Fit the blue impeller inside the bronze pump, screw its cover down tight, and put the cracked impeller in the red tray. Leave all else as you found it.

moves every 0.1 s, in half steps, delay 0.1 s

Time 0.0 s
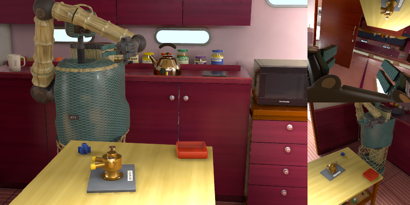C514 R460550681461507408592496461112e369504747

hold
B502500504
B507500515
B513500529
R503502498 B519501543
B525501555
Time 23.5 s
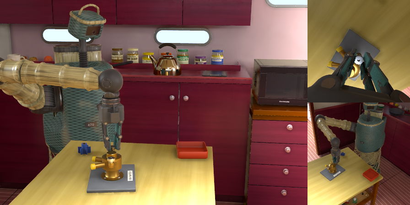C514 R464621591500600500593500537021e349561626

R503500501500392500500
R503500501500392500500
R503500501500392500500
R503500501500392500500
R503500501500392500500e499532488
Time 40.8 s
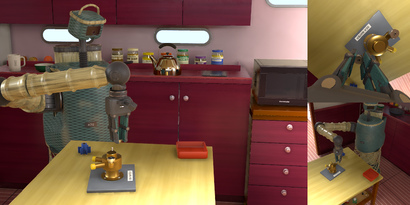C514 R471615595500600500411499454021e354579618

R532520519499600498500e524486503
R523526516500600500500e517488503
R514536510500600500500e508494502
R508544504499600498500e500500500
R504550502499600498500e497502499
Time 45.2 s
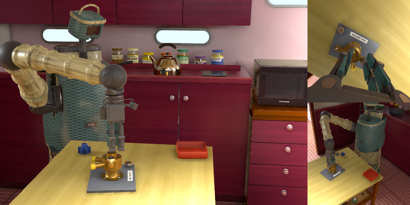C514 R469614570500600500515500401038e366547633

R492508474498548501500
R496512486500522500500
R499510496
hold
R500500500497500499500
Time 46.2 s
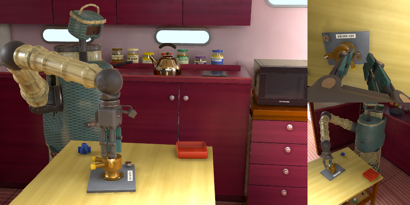C514 R467616564500600500476500403038e368547633

R499506503500504500489
R499514503500508500500
R499520503500508500500
R499522503500506500500
R499518503500504500500
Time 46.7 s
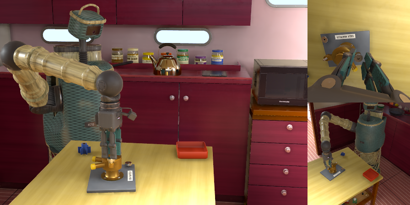C514 R467619564500600500472500404027e368547633

R501514502
hold
R500502500
R500500500500500500488
hold
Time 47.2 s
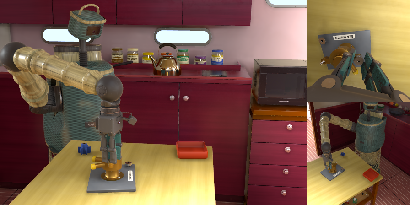C514 R467622565500600500470500405027e368548633

hold
hold
hold
R501500502500500500492
hold
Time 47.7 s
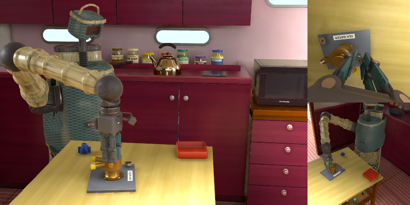C514 R467622564500600500470500405022e368548633

hold
R501500502500468500500
R501500502500436500500
R501500502500412500500
R501500502500398500500
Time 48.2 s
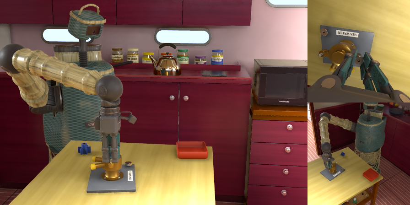C514 R467622565500600500500500400021e367550631

R503500501500392500500
R503500501500390500500
R503500501500390500500
R503500501502390499500
R503500501502390499500
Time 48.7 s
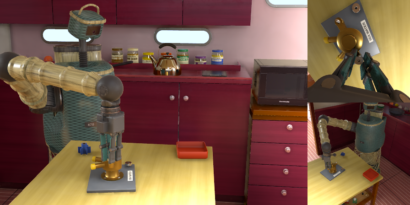C514 R467622565499600499584500446021e364557627

R503500501500390500500
R503500501500392500500
R503500501500394500500
R503500501500394500504
R503500501502394499500
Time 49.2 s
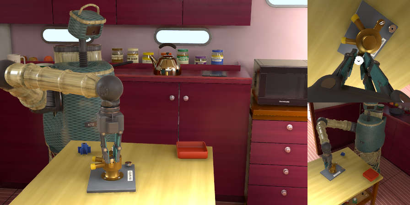C514 R466622565500600499591501541021e361564624

R503500501502394499500
R503500501500396500500
R503500501500396500500
R504500502500396500500e496538486
R504500502502394499500
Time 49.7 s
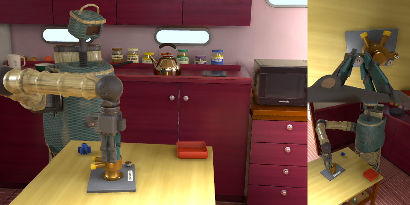C514 R466622564499600499518501598021e360570621

R504500502502394499500
R504500502502396499500
R504500502500396500500
R504500502500396500500
R504500502500394500500
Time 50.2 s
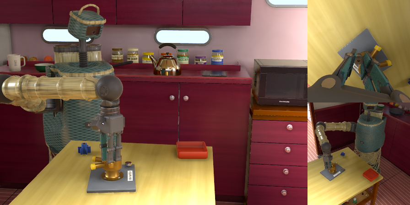C514 R466622564500600499436501577021e359577619

R504500502500394500500
R504500502501394502500e503522493
R504500502501396502500
R504500502500396500500
R504500502500396500500
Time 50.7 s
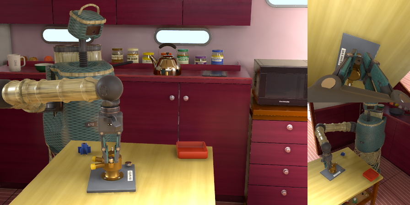C514 R467622564500600499402500481021e359581617

R502500503500404500500
R502500503500418500500
R504500502500448500500
hold
R503500501500496500500
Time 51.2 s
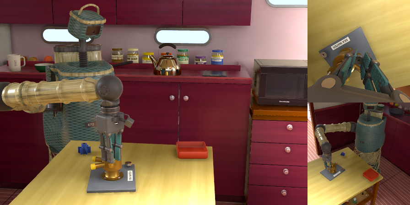C514 R467622564500600499436500423021e359584617

hold
R501500502
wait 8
R501500502500530500510
R501500502500562500506
R501498502500586500500e503450515
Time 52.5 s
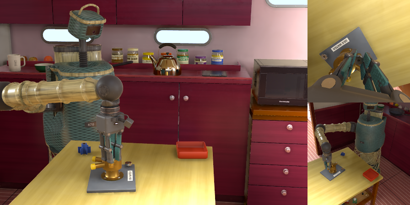C514 R467622564500600500426500433027e359583617

R500496500500598500500e502442518
R500490500499602498500
R501496502501602497500
R500496500500604500500
R501496502500604500500
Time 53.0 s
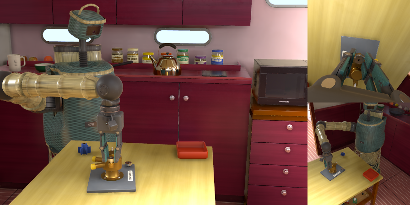C514 R467621564500600500402500518027e359574620

R503498501500604500500
R500500500500602500500
R501504502500604500500
R501500502499606498500
R500496500499606498500
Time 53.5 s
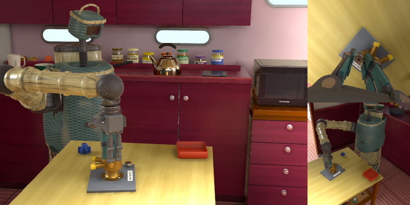C514 R467621565499600500459500591027e361568622

R500498500502606499500
R500500500502608499500
R500498500500608500500
R500498500500608500500
R501500502500608500500
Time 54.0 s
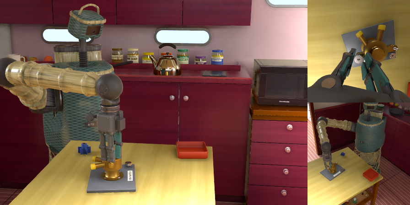C514 R467621564500600500546500589027e362562624

R501502502500608500500e509466518
R500498500500608500500
R500496500497608499500
R501500502500608500500
R501498502500608500500
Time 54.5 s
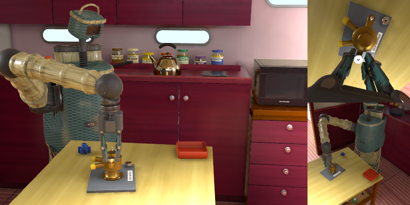C514 R467621564500600500600500509027e365554629

R500498500500608500500
R500498500500610500500
R500502500500612500500
R503508501500614500500
R501506502500614500500
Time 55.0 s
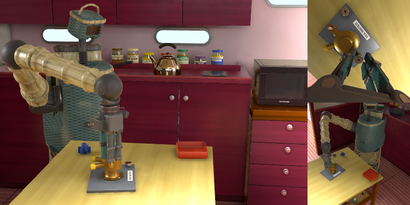C514 R467621564500600500551500414027e369546634

R501502502500604500500
R500500500500590500500
R500498500500552500488
R498498501500488500500
R500500500498436501500
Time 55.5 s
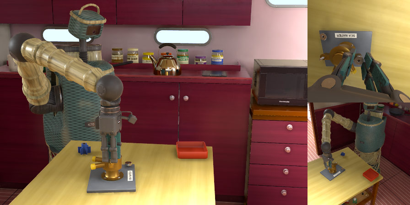C514 R467622565500600500482500402023e375540639

R503502501500404500500
R503502501500390500500
R503502501500386500493
R503502501500384500504
R503502501500386500500
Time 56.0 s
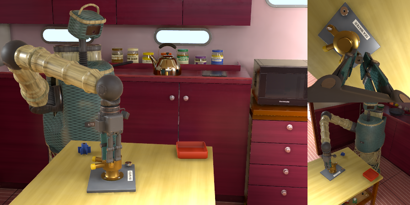C514 R466622564499600499567500425021e369547634

R503502501502388499500
R503502501502390499500
R503502501500390500500
R503502501500390500500
R503502501500390500500
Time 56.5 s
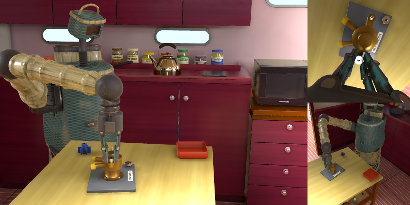C514 R466622564500600499598501517021e364555628

R503502501502390499500
R503502501502390499500
R503502501500388500500
R503502501500390500500
R503502501500390500500
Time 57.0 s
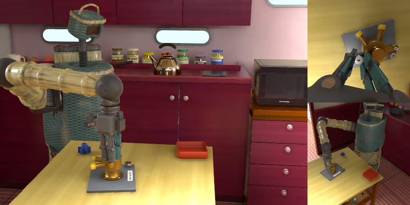C514 R466622564500600499538501593021e362562624

R503502501500390500500
R503502501500390500500
R503502501500392500500
R503502501500394500500
R503502501500394500500
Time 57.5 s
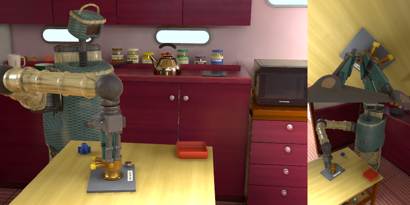C514 R466621564500600499443501582021e360569622

R503502501501394502500
R503502501501394502500
R503502501500394500500
R503502501500394500500
R503502501500394500500
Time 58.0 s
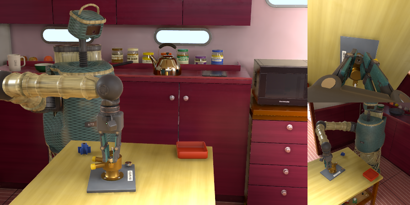C514 R466621564500600499400500500021e359574620

R503502501500396500500e499528491
R503502501500406500500
R503502501500418500500
R503502501500446500500
hold
